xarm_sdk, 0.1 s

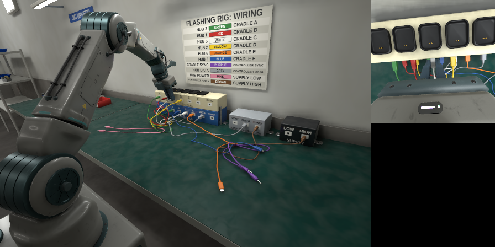R 699 275 111, 35 1 -94, 1 -100 0, 12. Base. Camera 22 -413 382, 68 61 -40, 64 -77 -9
arm.set_servo_cartesian([698.9, 275.5, 111.0, -179.7, -20.3, 0.4])
arm.set_gripper_position(91)
base.move(0.0, 0.0, 0.0)

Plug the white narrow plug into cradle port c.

arm.set_servo_cartesian([708.0, 274.6, 110.4, -179.6, -21.1, 0.3])
arm.set_gripper_position(48)
base.move(0.1, 0.0, 0.0)
